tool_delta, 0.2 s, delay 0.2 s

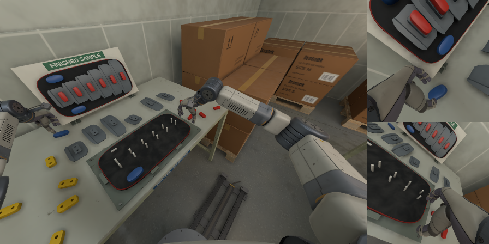R 20 428 481, 0 100 0, -73 0 68, 72, tips 15 3 124, 24 90 125, 6 90 125, -10 40 66, -21 39 60. L -695 480 455, 0 100 0, 46 0 -89, 47, tips 15 -16 124, 23 -78 125, 6 -78 125, -10 -40 66, -22 -39 60. Base. Head -4 44. Camera 538, 0 69 72, 100 0 0

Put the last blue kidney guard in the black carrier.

R500500500500500500501t500500500i500501500m500500500r500500500l500499500 L498500519500500500501t500500500i500500500m500500500r500500500l501500499 B500500500 E501500
